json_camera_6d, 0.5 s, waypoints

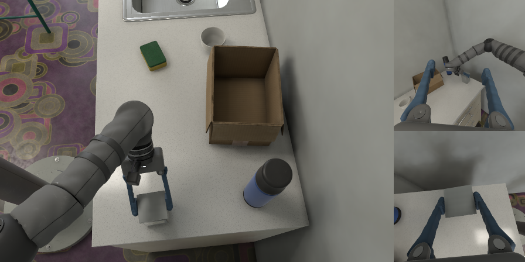R -117 195 827, 9 88 47, -99 14 -7, 72. L -448 -199 609, 78 60 -16, -61 79 2, 124. Camera 941, 1 -38 -93
{"right": {"position": [-0.117, 0.195, 0.827], "rotation": [0.130, 0.456, -0.881, -0.987, 0.144, -0.071], "gripper": 0.072}, "left": {"position": [-0.448, -0.199, 0.609], "rotation": [-0.138, -0.087, -0.987, -0.610, 0.792, 0.015], "gripper": 0.124}}

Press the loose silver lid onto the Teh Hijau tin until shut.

{"right": {"position": [-0.117, 0.197, 0.827], "rotation": [0.130, 0.457, -0.880, -0.987, 0.144, -0.071], "gripper": 0.084}, "left": {"position": [-0.447, -0.199, 0.610], "rotation": [-0.137, -0.087, -0.987, -0.611, 0.792, 0.014], "gripper": 0.124}}
